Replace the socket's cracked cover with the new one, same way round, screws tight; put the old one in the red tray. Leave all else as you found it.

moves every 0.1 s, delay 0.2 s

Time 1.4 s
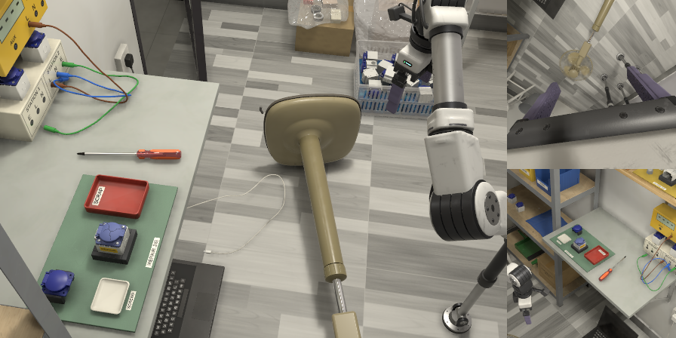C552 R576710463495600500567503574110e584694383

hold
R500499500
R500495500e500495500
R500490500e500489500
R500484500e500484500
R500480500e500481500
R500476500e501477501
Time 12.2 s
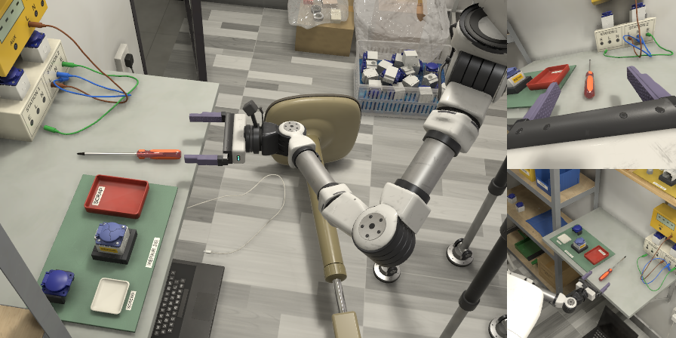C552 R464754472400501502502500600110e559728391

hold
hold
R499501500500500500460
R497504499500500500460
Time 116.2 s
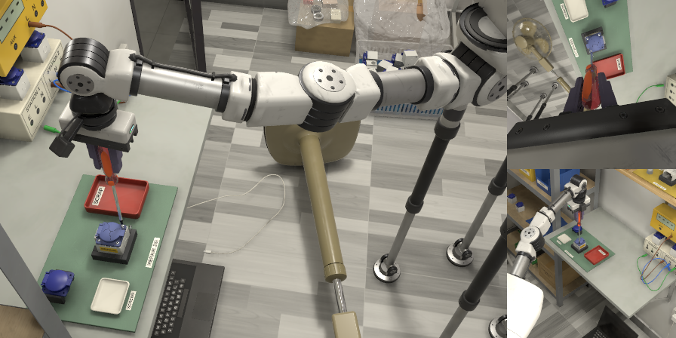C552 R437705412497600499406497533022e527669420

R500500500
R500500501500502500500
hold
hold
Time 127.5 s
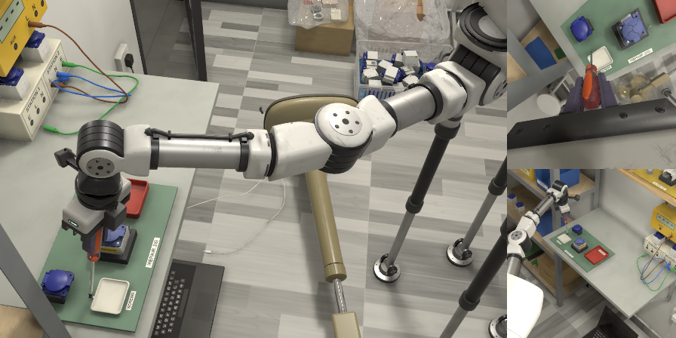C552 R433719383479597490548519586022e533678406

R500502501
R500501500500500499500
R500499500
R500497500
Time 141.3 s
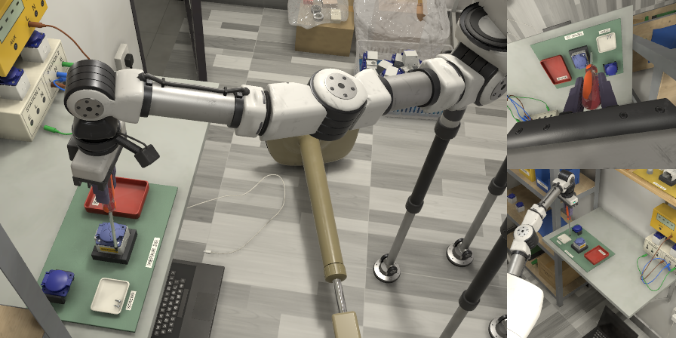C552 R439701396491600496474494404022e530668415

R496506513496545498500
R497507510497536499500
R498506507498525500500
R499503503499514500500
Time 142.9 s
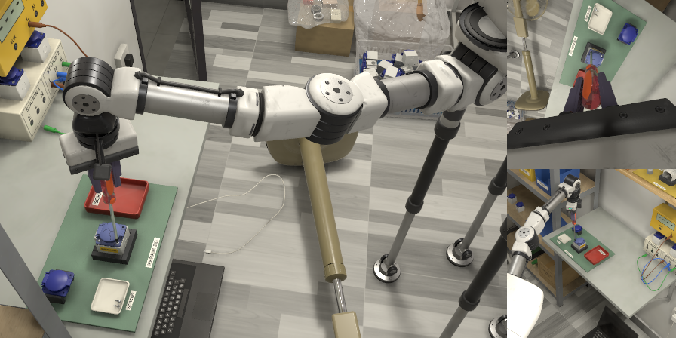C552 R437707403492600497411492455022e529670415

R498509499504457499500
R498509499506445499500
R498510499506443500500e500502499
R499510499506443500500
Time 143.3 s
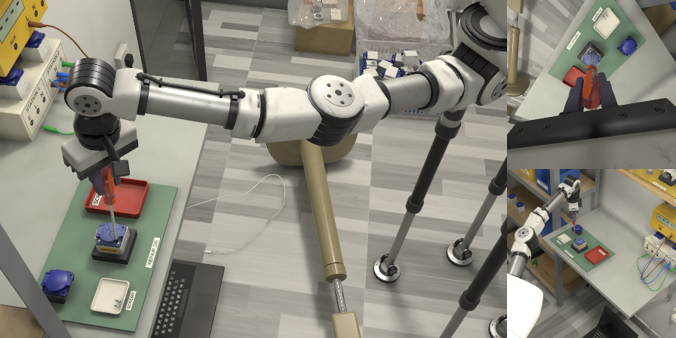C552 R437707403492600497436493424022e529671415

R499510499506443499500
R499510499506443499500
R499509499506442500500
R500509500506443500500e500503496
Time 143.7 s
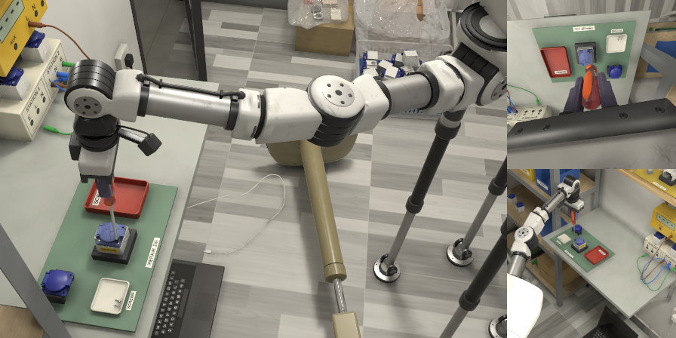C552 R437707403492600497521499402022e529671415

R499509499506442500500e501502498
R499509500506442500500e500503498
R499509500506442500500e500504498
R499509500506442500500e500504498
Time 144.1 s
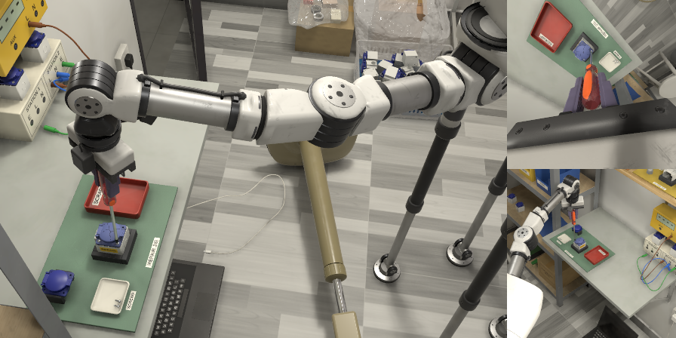C552 R438707403492600497585506447022e530671414

R499509500506441500500e500504499
R499509500506441500500
R499509500506442500500
R498509500506442501500
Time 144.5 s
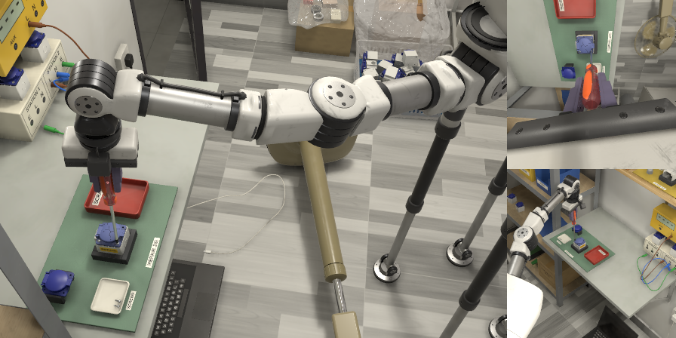C552 R438707403492600497596509525022e530671414

R498508501506446501500
R498508500504464500500
R497509500502485500500
hold
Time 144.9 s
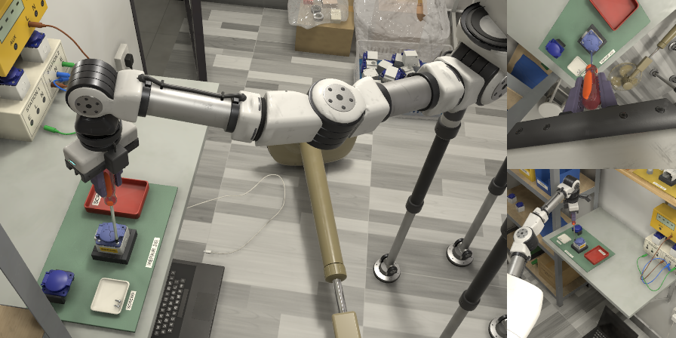C552 R438707403492600497561507579022e530672414

hold
R498504500
R498500500
R499498500
R499495501500503501500
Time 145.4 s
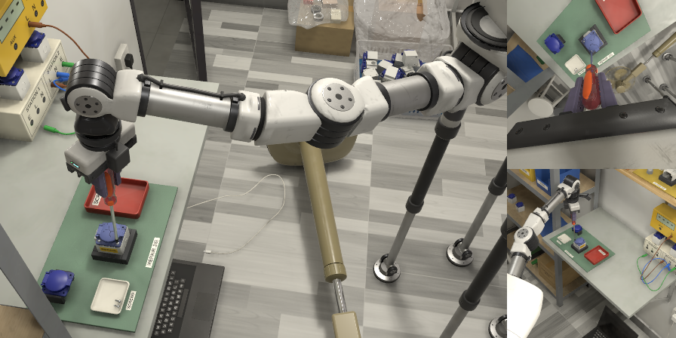C552 R438707403493600497556507583022e529672414

R500495500498522501500e500494499
R500497500496543500500e499494501
R499500499495554499500
R499500500495556499500
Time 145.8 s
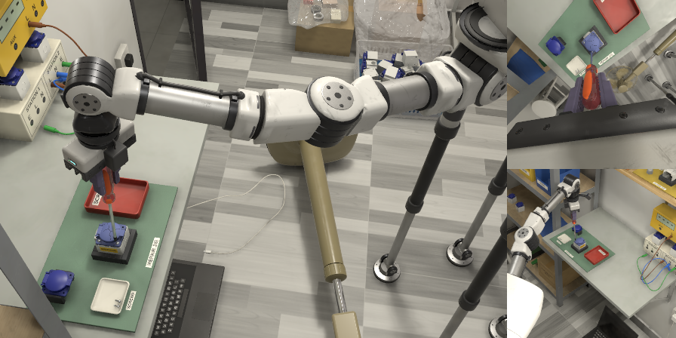C552 R438706403492600497571508570022e530670415

R499500500495557499500
R499500499495557499500
R499500500495557499500e501497502
R499500501495557500500
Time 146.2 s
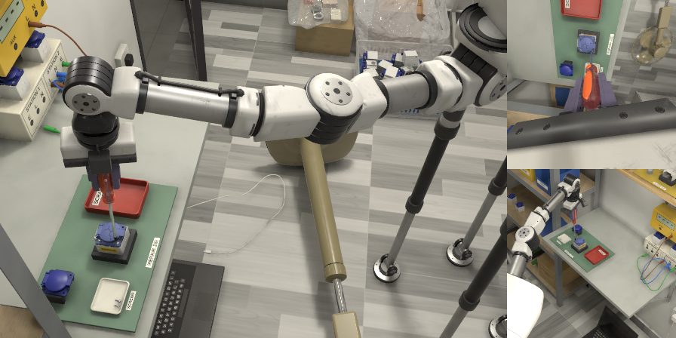C552 R437705403492600497599508507022e529671416

R500499501495557500500
R500500501495557499500
R500500500495557499500
R500500501495557499500
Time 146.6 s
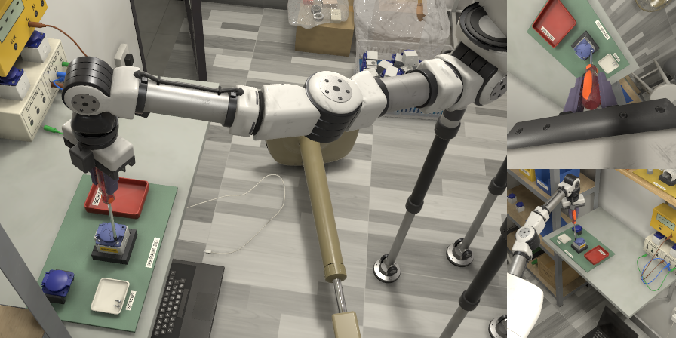C552 R437705403492600498573504432022e529670416

R500500501495557499500
R500500501495557500500e499497500
R500500501495557500500
R501499501495557500500
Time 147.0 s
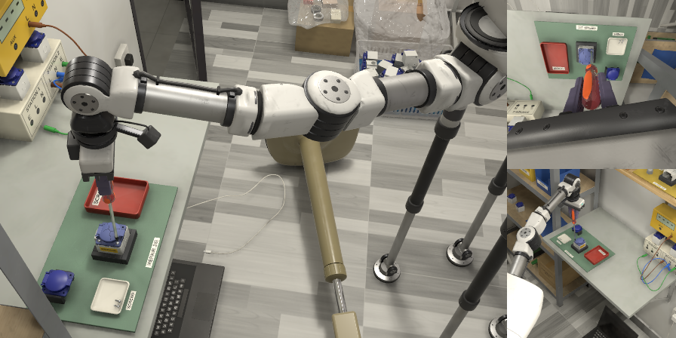C552 R437705403493600498501498400022e528670417

R501499501495557499500
R501500500495556499500
R501500501495557500500e501498496
R501500500495557500500
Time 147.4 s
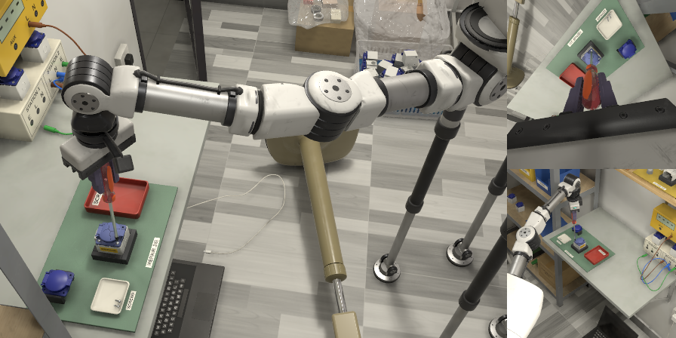C552 R437705403493600498428493431022e528670417

R501500500495557500500
R501500500495557499500
R501500499495557499500
R501500500495553500500e502498495
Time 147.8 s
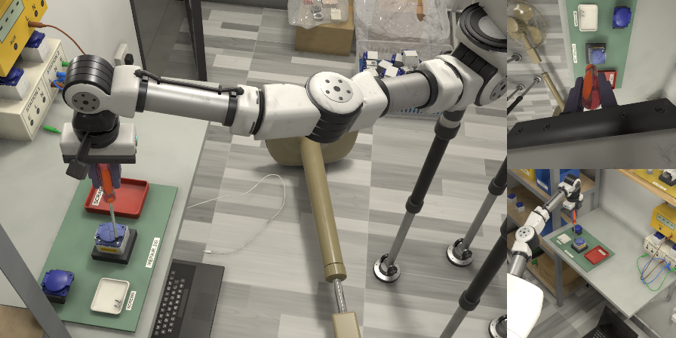C552 R438706404493600498400493504022e529670415

R501500499497534500500
R501499499499514500500
hold
hold
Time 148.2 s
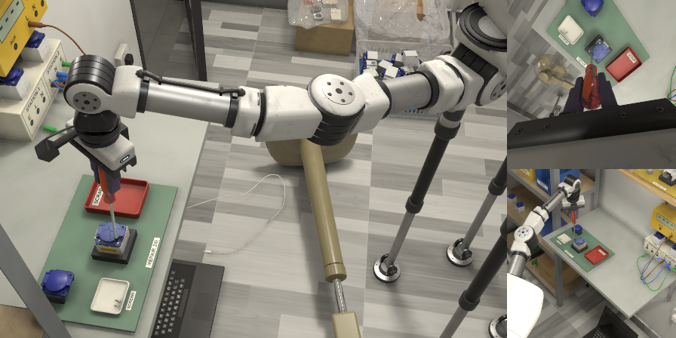C552 R438706403493600497426497567022e530670414

R500501501
R500502501
R500504501
R499506500
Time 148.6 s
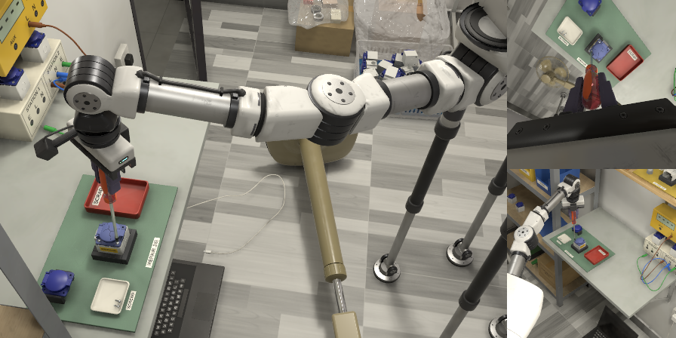C552 R438706403493600497428497569022e530670414

R499507500
R499509500501496500500
R499509500502478500500
R498509500505457500500
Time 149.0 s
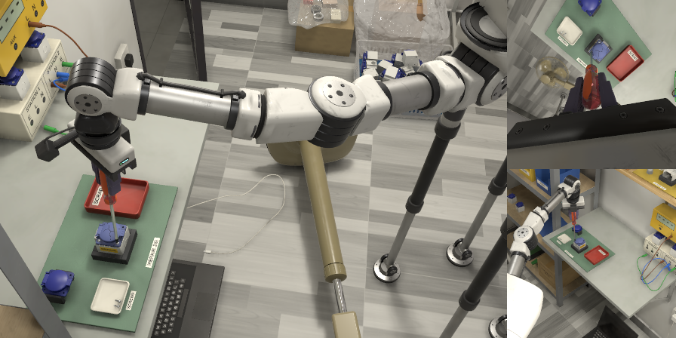C552 R438707404492600497427497569022e530671414

R498509500506445500500
R498509500506442500500e499502501
R498509500506442500500e498501501
R498509499506441500500e499502501
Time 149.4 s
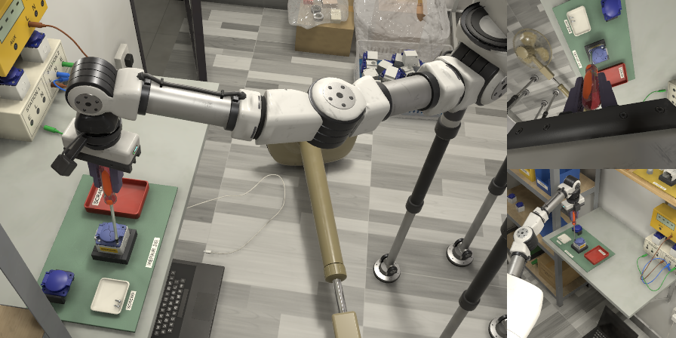C552 R438707404492600497401492507022e530671414

R498509500506441500500e499503500
R498509499506442500500
R498509499506442500500
R498509499507441500500
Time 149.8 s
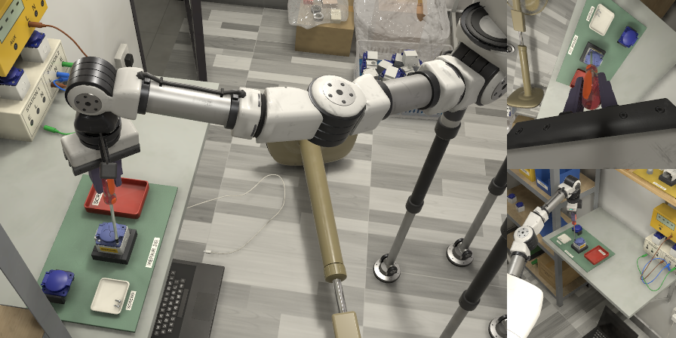C552 R438707404492600497427492432022e530671414

R498509500506441500500
R499509500506442500500
R499509500506442500500e499502499
R499509499507441500500e501501499
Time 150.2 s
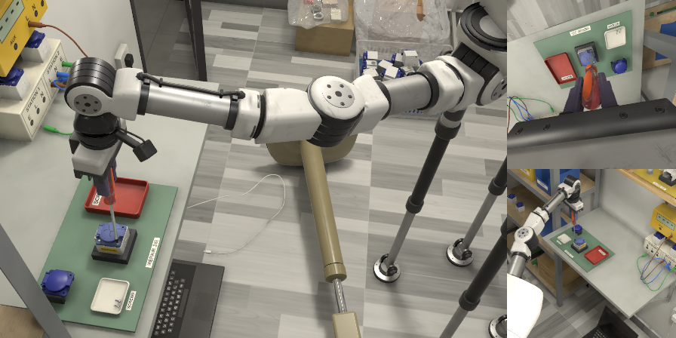C552 R437707403492600496499496400022e529672414

R499509499507441500500e500502499
R499509500507442500500e499504499
R499509500507442500500e500505499
R499509501507442500500e500505499
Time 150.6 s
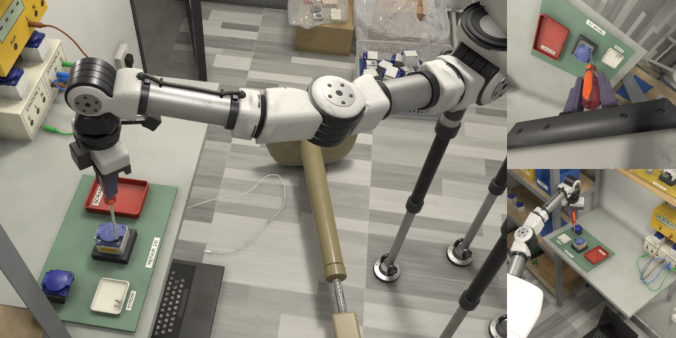C552 R438707403492600497565503424022e530671414

R499509501507442500500e500505498
R498509501507442501500e499505497
R498509501507441501500e501504497
R498509501507441501500
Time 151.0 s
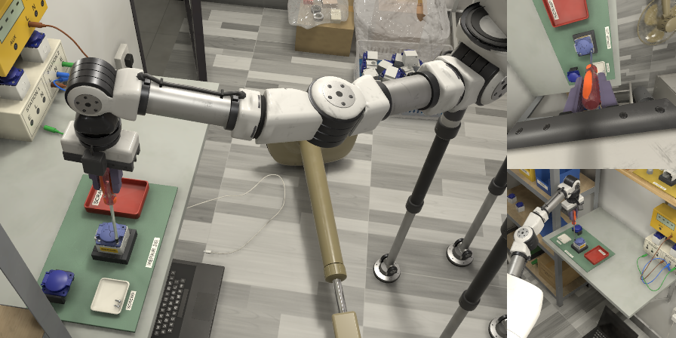C552 R438707403492600496600508494022e530671414

R498509501506442501500
R497509501506446501500
R497509500505464501500
hold
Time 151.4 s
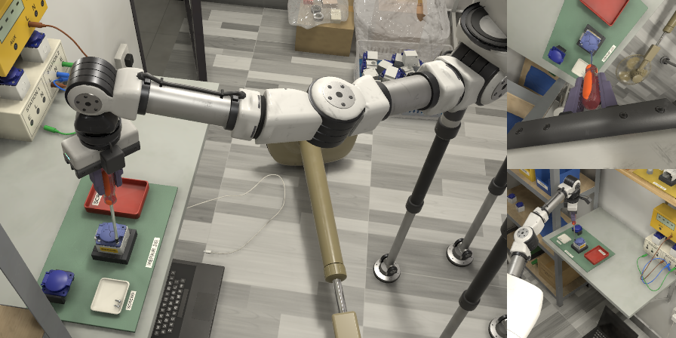C552 R438707403492600496572508568022e530671414

R497509500501496500500
hold
hold
R498505500
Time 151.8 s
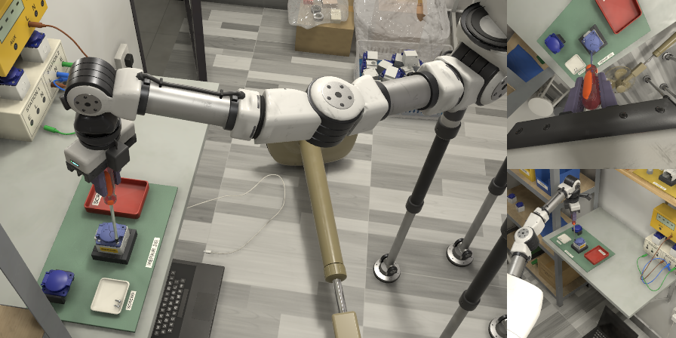C552 R438707403493600496556507583022e529672415

R498501500
R499498500
R499495500501503501500
R499495500499522501500
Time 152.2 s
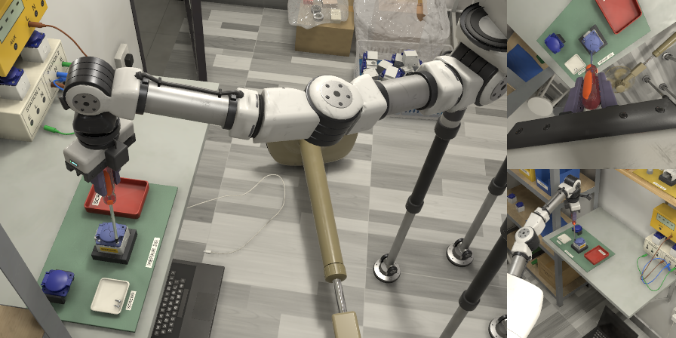C552 R438707403493600496555507583022e529671415

R500498500497543500500
R499500500495555499500e501497502
R499500500495557499500
R499500500495557499500
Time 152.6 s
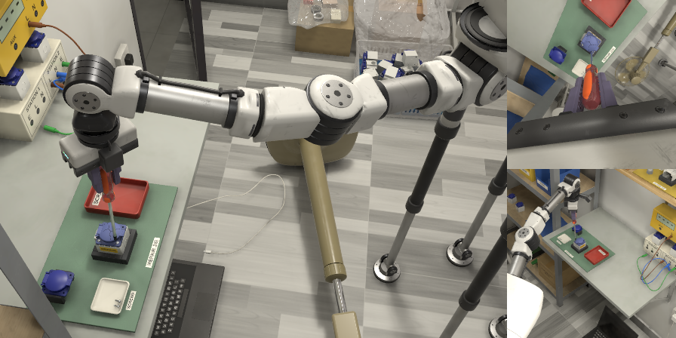C552 R438705403492600497589508546022e529671415

R499500500495556500500
R499500500495557500500
R499500500495557499500
R500500501495557499500e499497502
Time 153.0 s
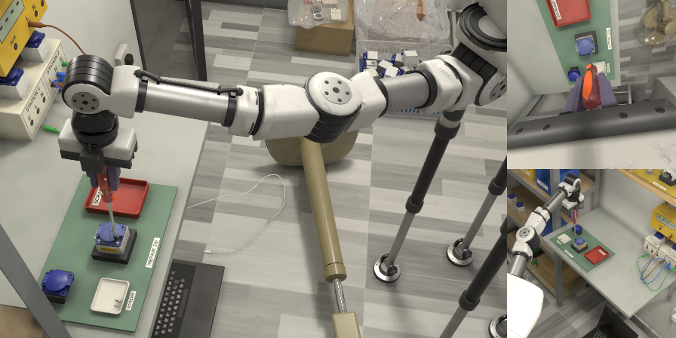C552 R437705403492600497594507467022e529671416

R500500501495557499500
R500500501495557500500
R500500501496557499500
R500500501495557499500
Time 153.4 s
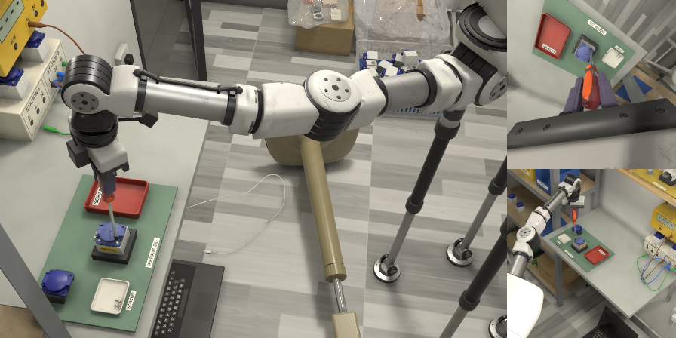C552 R437705403492600498541501409022e528670416

R500500502495557500500e500497499
R501500501495557500500
R501499500495557500500
R501499501495557499500
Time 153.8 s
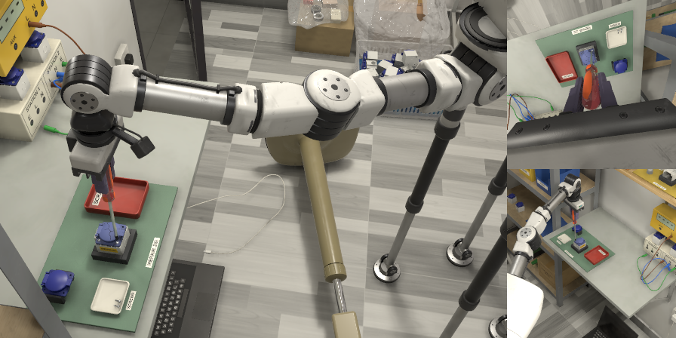C552 R437706404492600498471496404022e528670417

R501500500495557499500
R501500500495557500500
R501500500495557500500e503498495
R501500500495557500500
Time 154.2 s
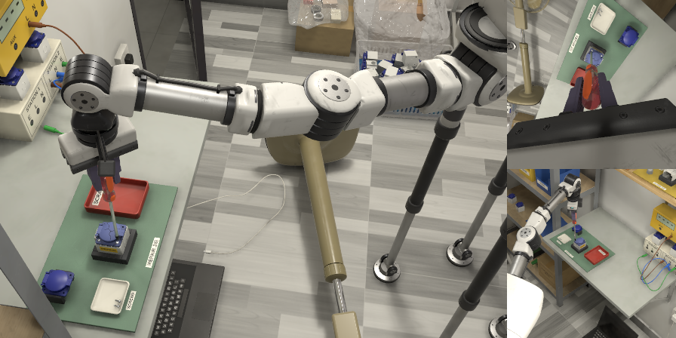C552 R438705404493600498407493465022e529670416

R501499500495556500500
R501500499495557500500
R501500499495553499500
R501500499497534499500
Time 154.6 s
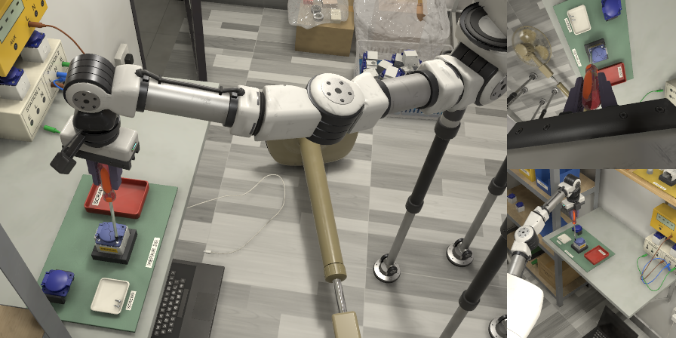C552 R438705404492600498410494544022e530670414

R500500501499514500500
R500500500
hold
hold
